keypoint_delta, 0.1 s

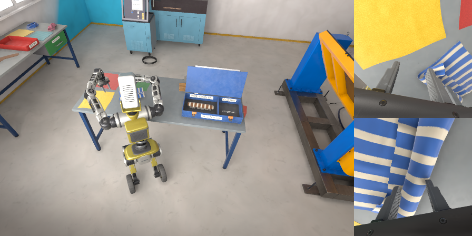R -454 1341 1571, 0 100 0, 72 -1 -70, 47. L -673 1264 1552, 17 98 -3, 68 -10 73, 50. Base. Camera 1386, 2 73 68, 100 -2 0

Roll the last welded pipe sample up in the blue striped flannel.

R500495500500500500500500500
